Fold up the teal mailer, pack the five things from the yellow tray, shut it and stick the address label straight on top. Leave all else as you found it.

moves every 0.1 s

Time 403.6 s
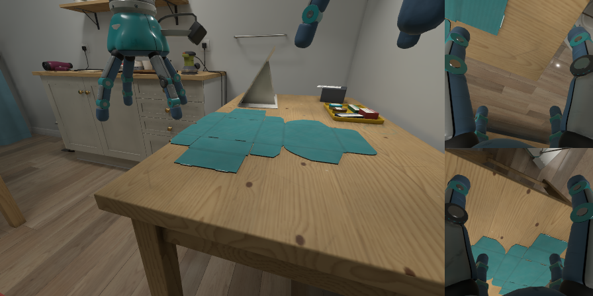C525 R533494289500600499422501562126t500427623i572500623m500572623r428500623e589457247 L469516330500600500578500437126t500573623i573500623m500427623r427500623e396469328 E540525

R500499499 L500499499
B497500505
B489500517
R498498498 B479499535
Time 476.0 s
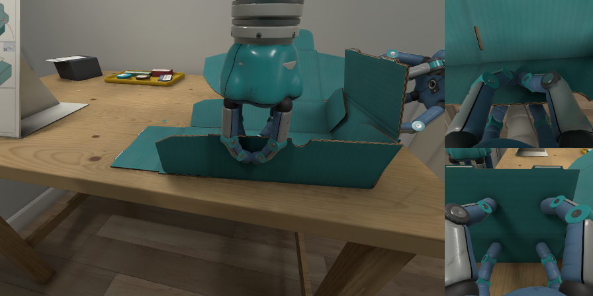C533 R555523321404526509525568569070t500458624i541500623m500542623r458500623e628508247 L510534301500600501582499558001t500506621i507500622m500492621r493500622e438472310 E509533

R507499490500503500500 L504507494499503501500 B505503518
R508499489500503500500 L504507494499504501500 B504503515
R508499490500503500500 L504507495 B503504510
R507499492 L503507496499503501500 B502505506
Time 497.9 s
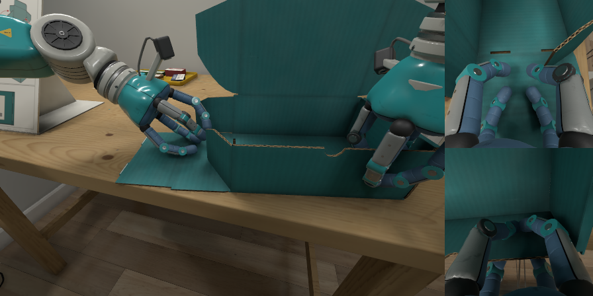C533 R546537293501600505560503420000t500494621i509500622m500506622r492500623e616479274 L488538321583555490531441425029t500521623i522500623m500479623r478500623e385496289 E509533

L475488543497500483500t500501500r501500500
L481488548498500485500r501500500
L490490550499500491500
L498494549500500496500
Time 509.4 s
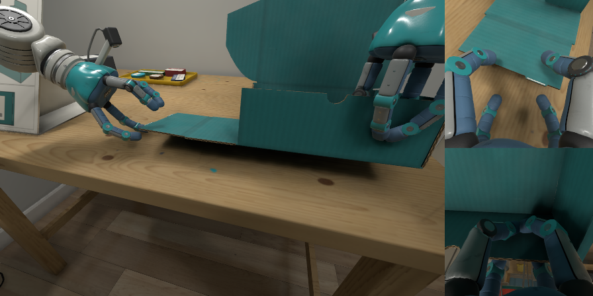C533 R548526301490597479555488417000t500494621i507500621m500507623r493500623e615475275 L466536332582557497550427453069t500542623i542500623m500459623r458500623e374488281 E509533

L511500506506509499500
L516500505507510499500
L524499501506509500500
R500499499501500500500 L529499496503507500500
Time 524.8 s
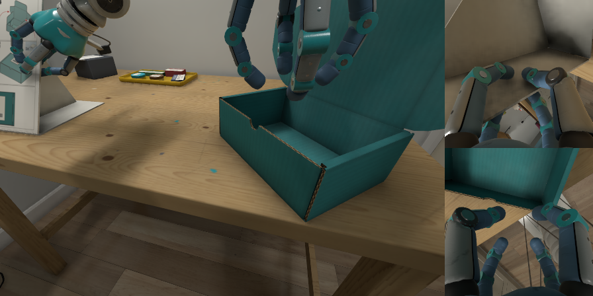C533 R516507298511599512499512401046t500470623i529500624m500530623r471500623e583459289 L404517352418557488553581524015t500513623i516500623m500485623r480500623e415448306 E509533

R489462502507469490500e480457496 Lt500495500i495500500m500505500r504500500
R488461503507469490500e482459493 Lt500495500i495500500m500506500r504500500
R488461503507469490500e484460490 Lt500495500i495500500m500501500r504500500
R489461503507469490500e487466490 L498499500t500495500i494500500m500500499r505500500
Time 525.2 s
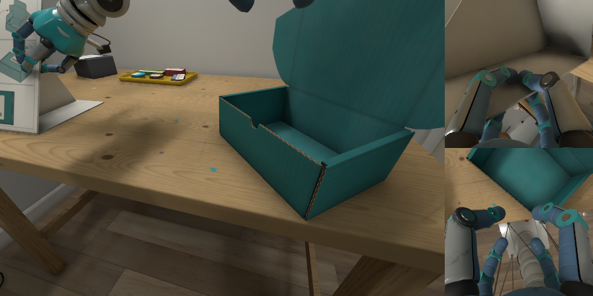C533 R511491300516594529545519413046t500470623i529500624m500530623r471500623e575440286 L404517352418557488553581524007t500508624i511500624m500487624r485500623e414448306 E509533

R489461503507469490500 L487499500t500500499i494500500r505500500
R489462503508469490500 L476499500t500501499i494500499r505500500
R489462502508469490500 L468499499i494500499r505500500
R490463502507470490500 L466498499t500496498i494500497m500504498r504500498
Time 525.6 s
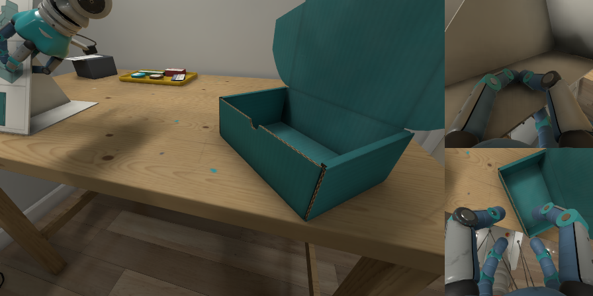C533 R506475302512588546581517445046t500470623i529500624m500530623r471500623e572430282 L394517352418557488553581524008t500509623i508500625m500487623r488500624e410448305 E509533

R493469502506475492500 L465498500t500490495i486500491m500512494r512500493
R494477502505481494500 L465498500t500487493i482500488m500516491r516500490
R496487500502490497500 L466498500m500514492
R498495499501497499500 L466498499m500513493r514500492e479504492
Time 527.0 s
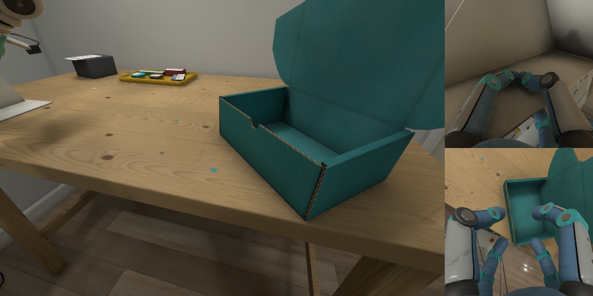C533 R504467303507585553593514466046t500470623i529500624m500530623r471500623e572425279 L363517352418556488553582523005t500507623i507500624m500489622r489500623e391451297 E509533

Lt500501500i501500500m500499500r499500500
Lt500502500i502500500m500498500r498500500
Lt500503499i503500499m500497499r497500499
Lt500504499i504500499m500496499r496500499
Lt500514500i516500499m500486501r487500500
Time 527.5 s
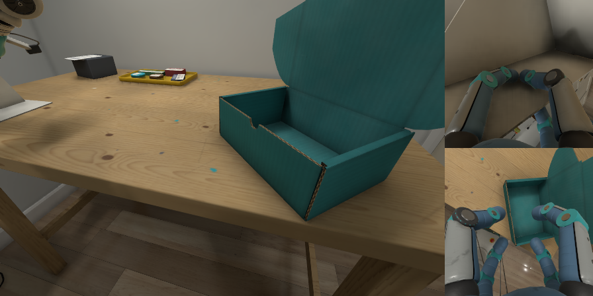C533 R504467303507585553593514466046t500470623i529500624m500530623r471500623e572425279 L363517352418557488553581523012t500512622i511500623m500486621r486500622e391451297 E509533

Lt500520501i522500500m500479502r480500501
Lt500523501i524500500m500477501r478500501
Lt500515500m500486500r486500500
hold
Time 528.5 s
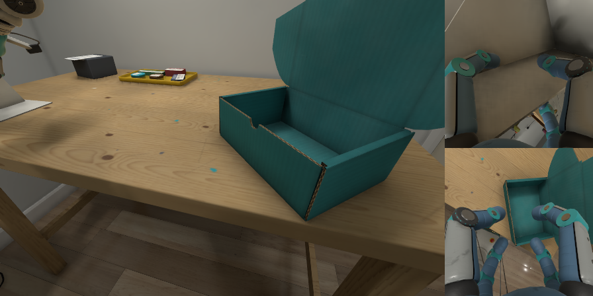C533 R504467303507585553593514466046t500470623i529500624m500530623r471500623e572425279 L364516352418557488553581523060t500536623i537500623m500463623r463500623e392450297 E509533

L525486499
L526485499
L528484496500501499500
L529481492499504497500
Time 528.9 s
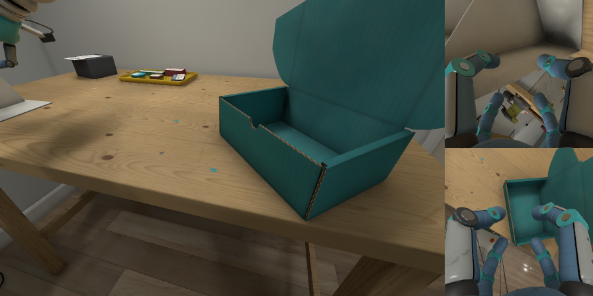C533 R504467303507585553593514465046t500470623i529500624m500530623r471500623e572425279 L376510352419557488553581523060t500536623i537500623m500463623r463500623e395447298 E509533

L531476483497511492500
R500498499 L532472474495519487500
L532470468495523484500
L532470467494524483500
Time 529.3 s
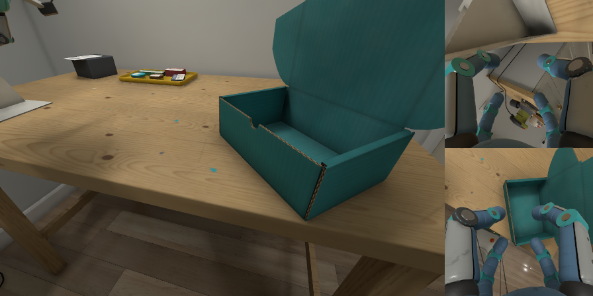C533 R504467303507585553593514466046t500470623i529500624m500530623r471500623e572425279 L390500343428569504570572504060t500536623i537500623m500463623r463500623e387435288 E509533

L532470468494525483500
L532470468494525483500
L532470467494525483500
L532470468493525483500
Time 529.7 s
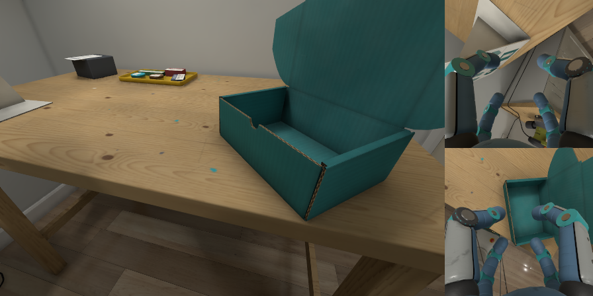C533 R504467303507585553593514466046t500470623i529500624m500530623r471500623e572425279 L404488330452585520580552470060t500536623i537500623m500463623r463500623e376430273 E509533

R500499499 L533471468493525483500
L533471469494525483500e487497475
L532471469494524484500
L531472470494524484500
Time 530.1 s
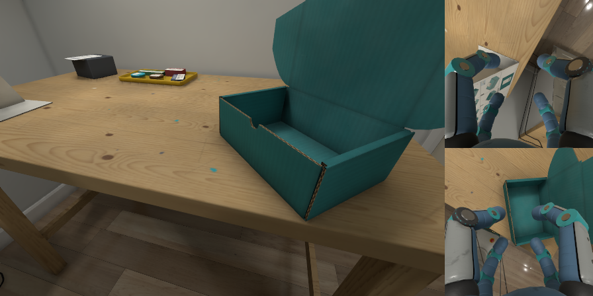C533 R504467303507585553593514466046t500470623i529500624m500530623r471500623e572425279 L419476317483595525573529438060t500536623i537500623m500463623r463500623e370429262 E509533

L526477475495520486500
L519482482496515490500
L510489490497508494500
hold
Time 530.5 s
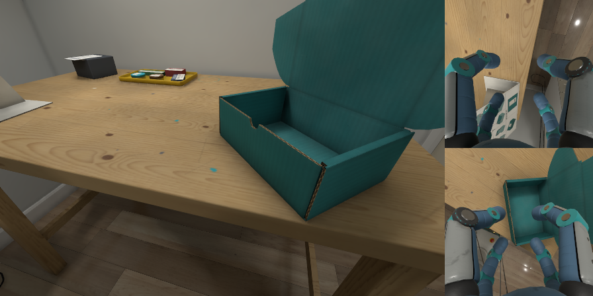C533 R504467303507585553593514466046t500470623i529500624m500530623r471500623e572425279 L428469309503598521560515422060t500536623i537500623m500463623r463500623e368430258 E509533

hold
hold
hold
B500500504
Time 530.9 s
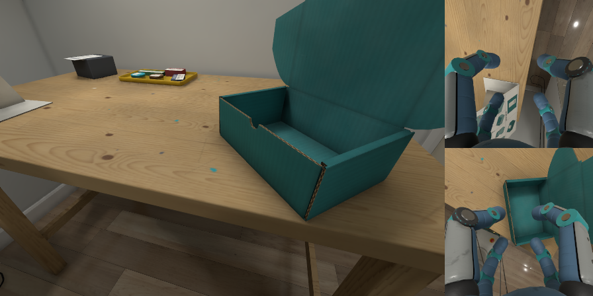C533 R504467303507585553593514466046t500470623i529500624m500530623r471500623e572425279 L428469309503598520560514422060t500536623i537500623m500463623r463500623e368430258 E509533

B500500512
L500499499 B500500522
B500501532
B500502539
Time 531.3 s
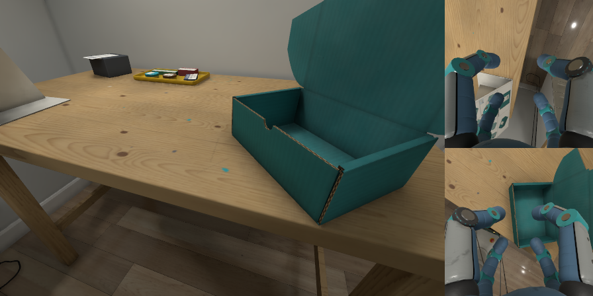C533 R504467303507585553593514466046t500470623i529500624m500530623r471500623e573425279 L428469309503598521560515422060t500536623i537500623m500463623r463500623e368430260 E509533

R499499500 B500503546
L499499500 B500504553
B500505560
B500507564
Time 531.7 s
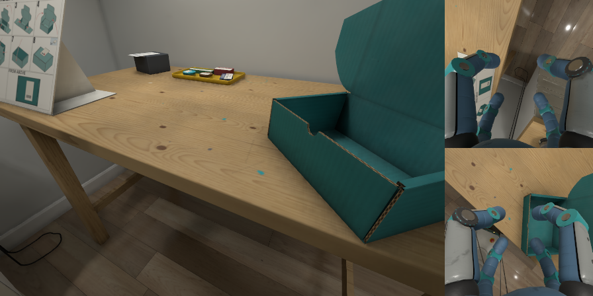C533 R504467303507585553593514466046t500470623i529500624m500530623r471500623e573425278 L428469309503598521560514422060t500536623i537500623m500463623r463500623e369430261 E509533

B500509569
R499499500 B501511574
L499499499 B502513578
B502516578
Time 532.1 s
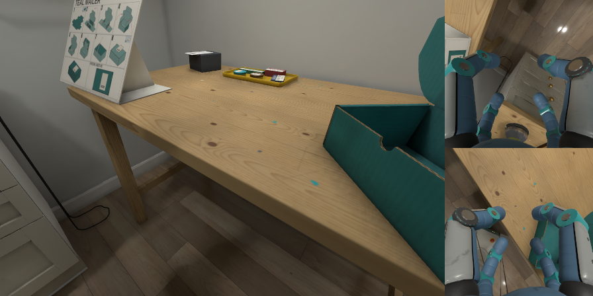C533 R504467303507585553593514466046t500470623i529500624m500530623r471500623e573425277 L428469309503598520560514422060t500536623i537500623m500463623r463500623e369430262 E509533

R500499500 B503518580
B503520581
B503523575
B503525572
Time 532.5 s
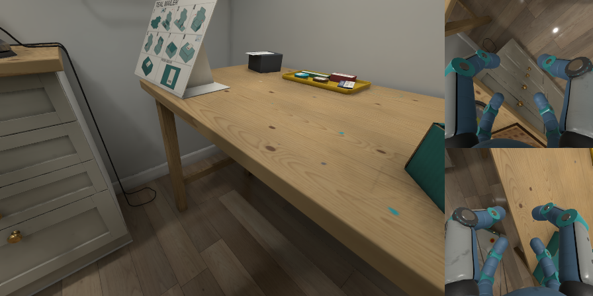C533 R504467303507585553593514465046t500470623i529500624m500530623r471500623e573425277 L428469309503598520560514422060t500536623i537500623m500463623r463500623e369430262 E509533

B504528571
B503530564
B503532556
B502534553
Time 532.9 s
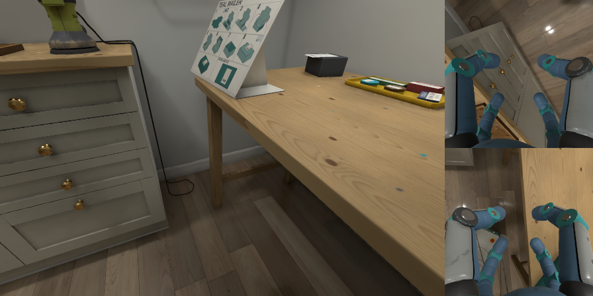C533 R504467303507585553593514465046t500470623i529500624m500530623r471500623e573425277 L428469309503598520560514422060t500536623i537500623m500463623r463500623e368430262 E509533

B502536547
B501539536
B500540532
B499542526
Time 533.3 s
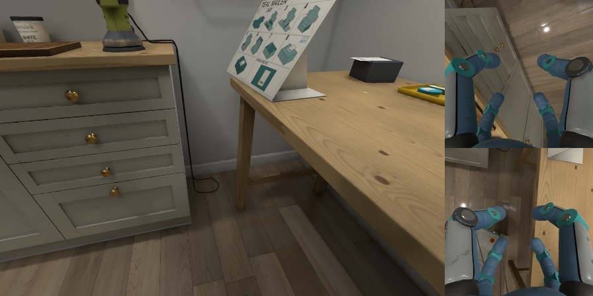C533 R504467303507585553593514465046t500470623i529500624m500530623r471500623e572425279 L428469309503598521560514422060t500536623i537500623m500463623r463500623e368430259 E509533

L500499500 B499543521
B498544518
B498545507
B499546501
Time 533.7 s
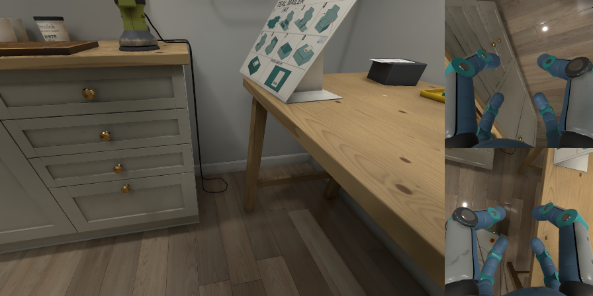C533 R504467303507585553593514465046t500470623i529500624m500530623r471500623e572425279 L428469309503598520560514422060t500536623i537500623m500463623r463500623e368430258 E509533

B506546499
L499498499 B519547491
R501500503 L501500504 B533546483
R503501506499500500500 B544545480
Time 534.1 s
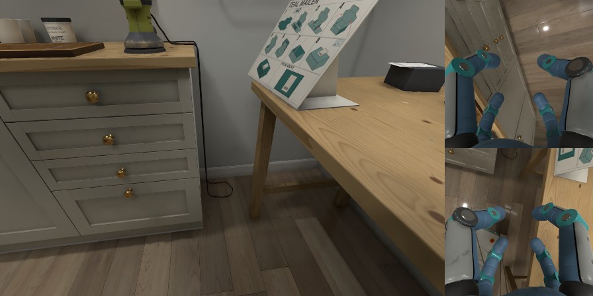C533 R504467303507584553593514466046t500470623i529500624m500530623r471500623e571425277 L428469309503598521560515422060t500536623i537500623m500463623r463500623e367430256 E509533

B552544479
B556543479
B555542478
R500499499 B550541478
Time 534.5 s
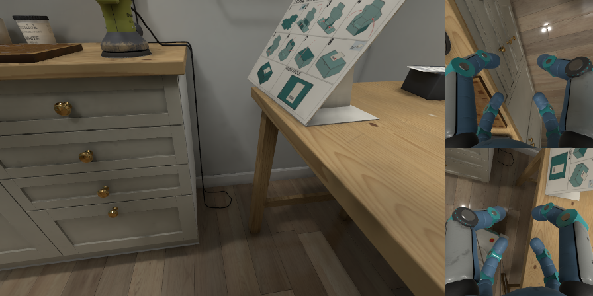C533 R504467303507585553593513466046t500470623i529500624m500530623r471500623e571425276 L428469309503598520560514422060t500536623i537500623m500463623r463500623e367430255 E509533

B541540478
B528540477
B514540476
hold
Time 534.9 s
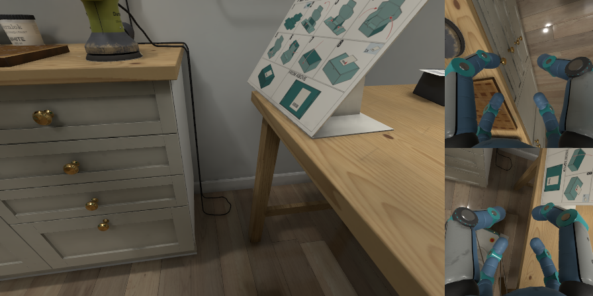C533 R504467303507585553593513466046t500470623i529500624m500530623r471500623e571425279 L428469309503598520560514422060t500536623i537500623m500463623r463500623e367430257 E509533

hold
hold
hold
hold
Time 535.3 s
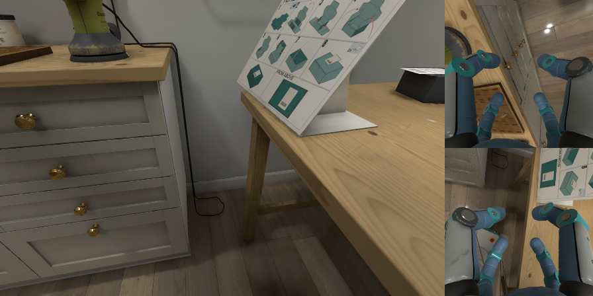C533 R504467303507585553593513466046t500470623i529500624m500530623r471500623e572425279 L428469309503598520560514422060t500536623i537500623m500463623r463500623e368430258 E509533

hold
hold
hold
hold
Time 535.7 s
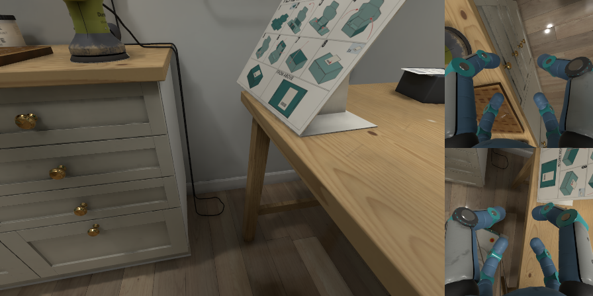C533 R504467303507585553593513466046t500470623i529500624m500530623r471500623e572425279 L428469309503598520560514422060t500536623i537500623m500463623r463500623e368430258 E509533

B500500500
B506500500
B517500504
B527500502
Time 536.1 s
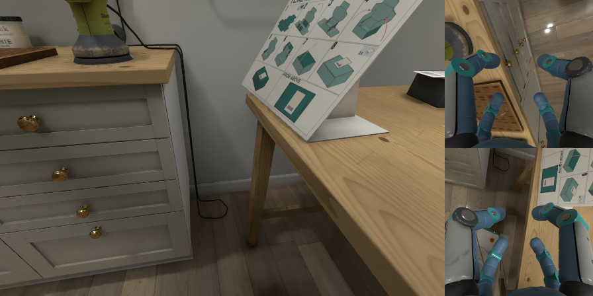C533 R504467303507585553593513466046t500470623i529500624m500530623r471500623e572426278 L428469309503598521560515422060t500536623i537500623m500463623r463500623e368430257 E509533

B530500486
B523500485
B510500484
B501499487
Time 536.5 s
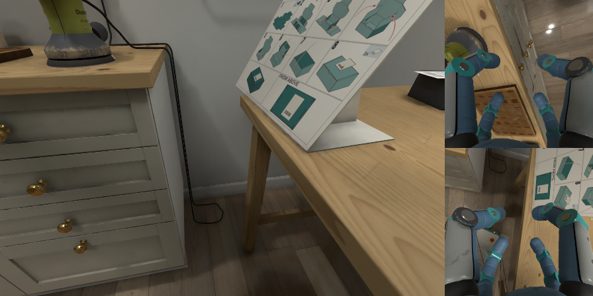C533 R504467303507585552593513465046t500470623i529500624m500530623r471500623e571425279 L428469309503598520560514422060t500536623i537500623m500463623r463500623e368430257 E509533

B500498491
B500498487
B500498481
B500497476
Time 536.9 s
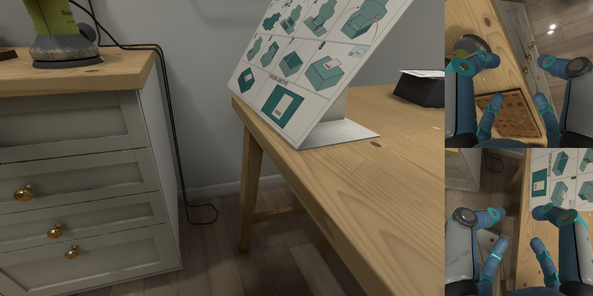C533 R504467303507585553593513466046t500470623i529500624m500530623r471500623e571425280 L428469309503598520560514422060t500536623i537500623m500463623r463500623e367430257 E509533

L500498498 B500496471
B500495466
B500494460
R501499500 B500493455
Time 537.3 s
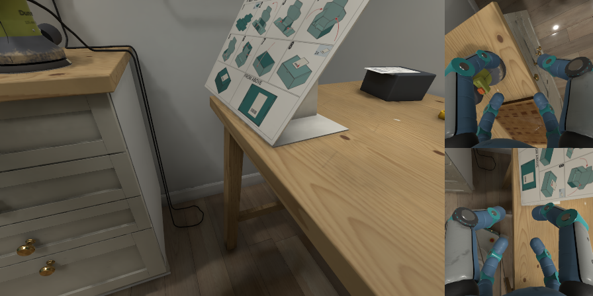C533 R504467303507585553593513466046t500470623i529500624m500530623r471500623e571425281 L428469309503598520560514422060t500536623i537500623m500463623r463500623e367430256 E509533

B500492451
L501499499 B500491448
L501499500 B500489442
R501499500 B501488437
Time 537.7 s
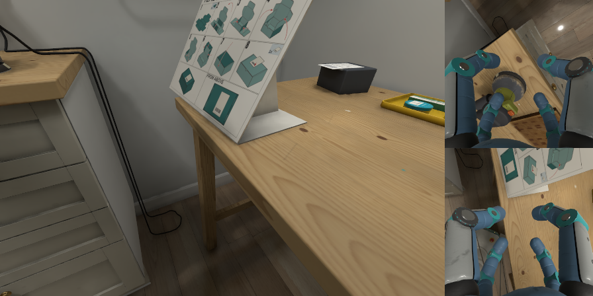C533 R504467303507585553593513466046t500470623i529500624m500530623r471500623e570425281 L429469309503598521560514422060t500536623i537500623m500463623r463500623e367430255 E509533

B501486433
B502485432
B502482429
B502480430
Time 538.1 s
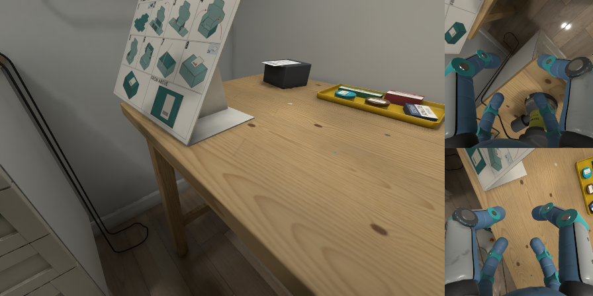C533 R504467303507585553593513466046t500470623i529500624m500530623r471500623e570425281 L429469309503598520560514422060t500536623i537500623m500463623r463500623e367430255 E509533

L501499500 B501479429
B501476427
R500499499 B501474424
B501472423
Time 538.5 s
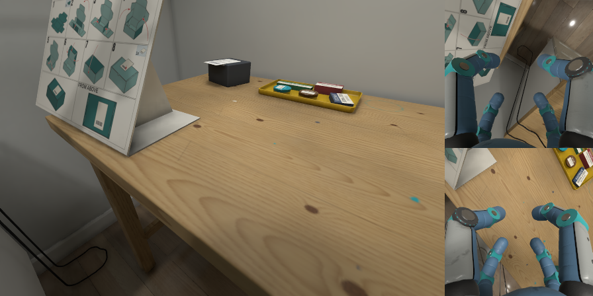C533 R504467303507585553593513466046t500470623i529500624m500530623r471500623e570425281 L429469309503598520560514422060t500536623i537500623m500463623r463500623e367430254 E509533

B500469422
B500466425
B500464427
B500461427
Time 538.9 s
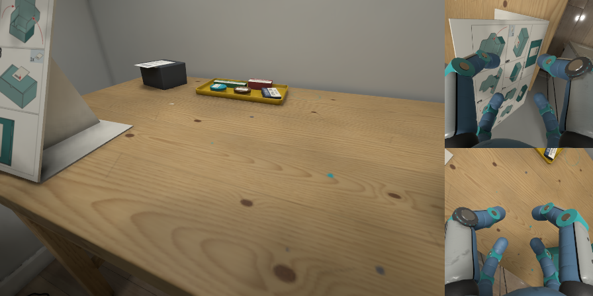C533 R504467303507585553593513466046t500470623i529500624m500530623r471500623e570426281 L429469309503598520560514422060t500536623i537500623m500463623r463500623e367430254 E509533

B499459429
B499455433
B499452434
R501499500 B499450435
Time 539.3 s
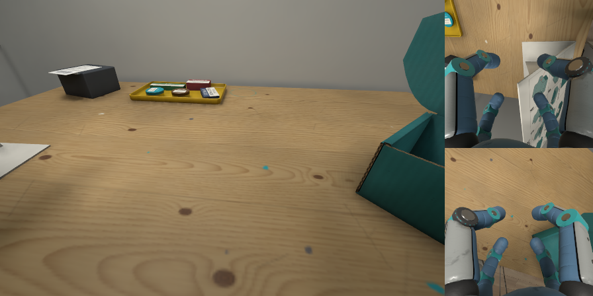C533 R504467303507585553593513466046t500470623i529500624m500530623r471500623e570426281 L429469309503598520560514422060t500536623i537500623m500463623r463500623e367430254 E509533

L501499500 B498447436
B499444438
B500441438
B501439438
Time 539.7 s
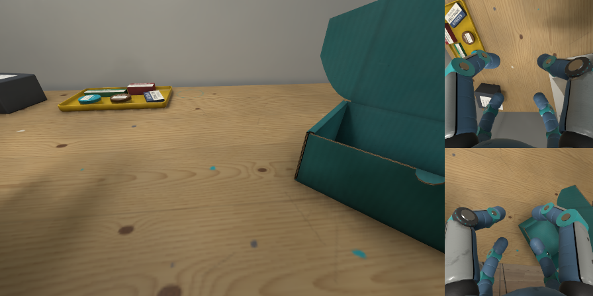C533 R505467303507585553593514466046t500470623i529500624m500530623r471500623e571425280 L429469309503598520560514422060t500536623i537500623m500463623r463500623e367430257 E509533

B503437436
L499498497 B505436421
R504499502 B508434433
B508436447
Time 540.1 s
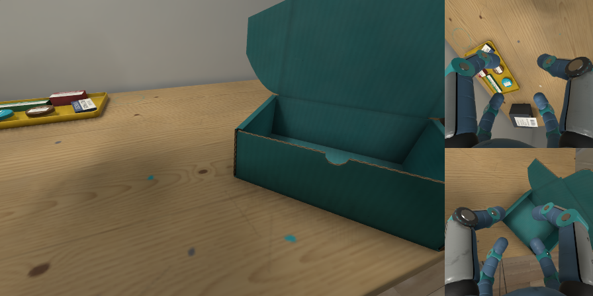C533 R505467303507585552593514465046t500470623i529500624m500530623r471500623e570425281 L429469309503598520560514422060t500536623i537500623m500463623r463500623e366429254 E509533

L495499497 B508434457
B507431465
B506430467
B505429470
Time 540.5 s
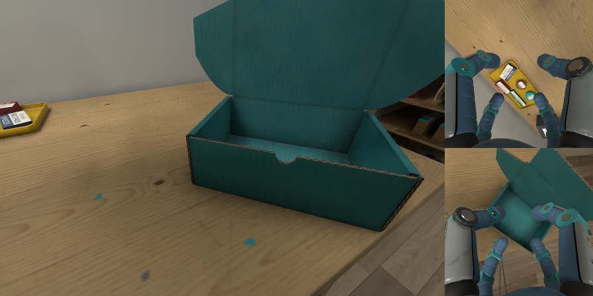C533 R505467303507585553593513466046t500470623i529500624m500530623r471500623e571426280 L429469309503598520560514422060t500536623i537500623m500463623r463500623e367430256 E509533

R498499498 L498499499 B505427476
B505426481
B504425485
B503424489
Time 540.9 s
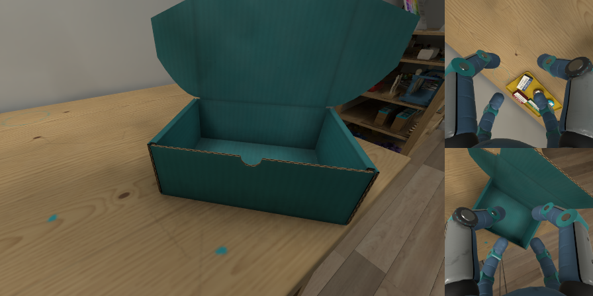C533 R504467303507585553593513466046t500470623i529500624m500530623r471500623e572425280 L429469309503598520560514422060t500536623i537500623m500463623r463500623e368430257 E509533

B503422495
B502421500
B502421505
L498498496 B501421503
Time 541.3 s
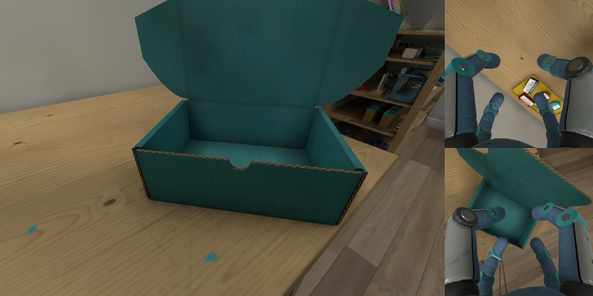C533 R504467303507585553593513466046t500470623i529500624m500530623r471500623e572426280 L429469309503598520560514422060t500536623i537500623m500463623r463500623e368430257 E509533

B500421502
hold
hold
hold
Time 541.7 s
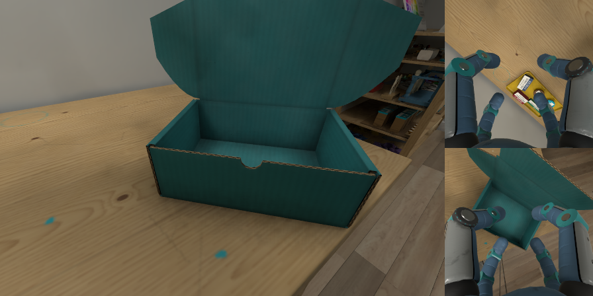C533 R504467303507585553593513466046t500470623i529500624m500530623r471500623e572426280 L429469309503598521560514422060t500536623i537500623m500463623r463500623e368430258 E509533

L502499501
hold
R500499501
L497498498
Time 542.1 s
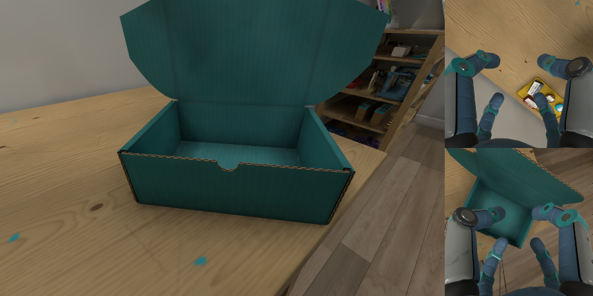C533 R505467303507585552593513465046t500470623i529500624m500530623r471500623e573425277 L429469309503598520560514422060t500536623i537500623m500463623r463500623e369430260 E509533

L498497495
hold
L502499501 B500500500
E512497
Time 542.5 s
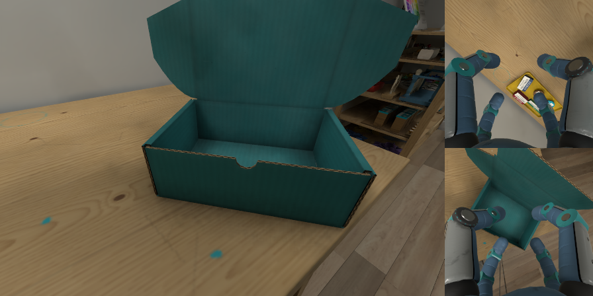C533 R505467303507585552593514465046t500470623i529500624m500530623r471500623e573425277 L429469309503598520560515422060t500536623i537500623m500463623r463500623e368430261 E509533

R497499500 L497499499 E537492
R499498497 L500499500 E566487
L502498499 E582484
L500498499 E578485
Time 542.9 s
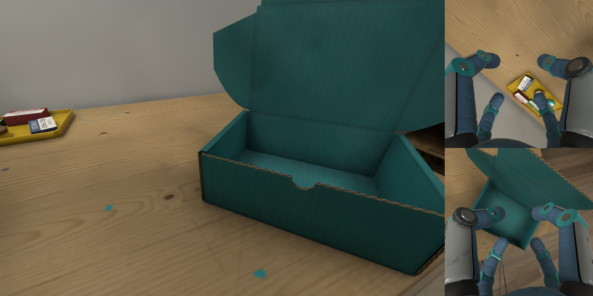C530 R524468299521585549581513443046t500470623i529500624m500530623r471500623e583427259 L452470325508598519538514409060t500536623i537500623m500463623r463500623e380431292 E524530

R498499500 L498499499 E553489
hold
hold
L499498499
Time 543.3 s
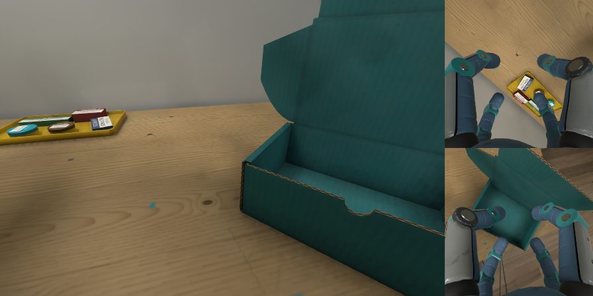C529 R533469295527585546572513432046t500470623i529500624m500530623r471500623e586427247 L466471330511598518525514404060t500536623i537500623m500463623r463500623e390432307 E532529

hold
hold
L500499499
R502500498 L498501500t500505500i504500500m500496500r496500500
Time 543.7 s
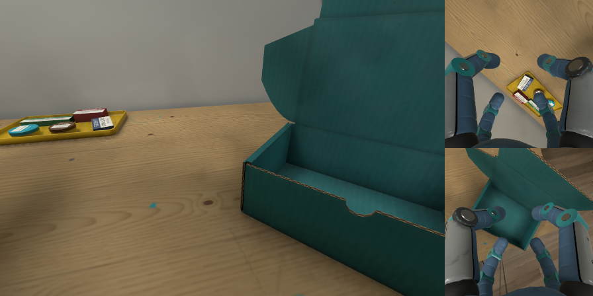C529 R533469295527585546572513432046t500470623i529500624m500530623r471500623e587427247 L466470330511598518525514404060t500537623i537500623m500463623r463500623e390432307 E532529

R510506493500497503500 L490508504499500501500i505500500m500495500r495500500
R521514488499495507500 L480517508498501502500
R532521483499493509500 L472527513496501502500
R537526480499491511500 L466532516496501503500
